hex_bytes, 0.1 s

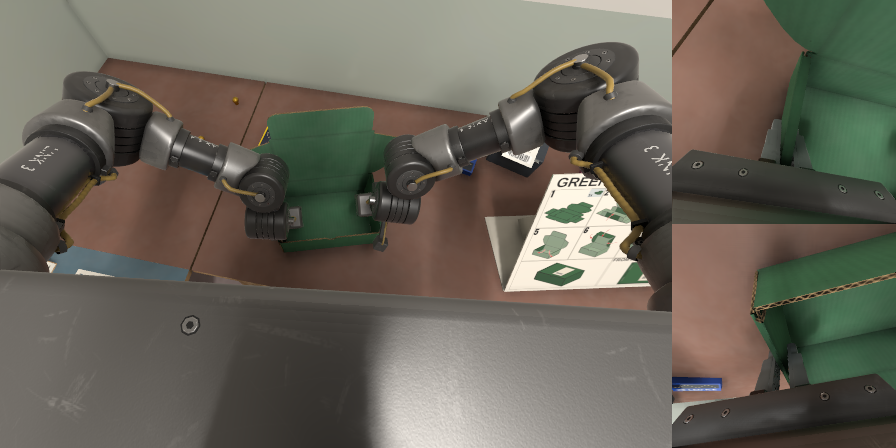R 93 686 362, -6 88 47, -99 -1 -11, 12. L -134 719 336, -5 90 43, 99 0 11, 9. Base. Camera 743, 0 91 41, 100 0 0

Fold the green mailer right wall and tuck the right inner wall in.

7F78007E8800800800EC4800800800800800800EB3800800800
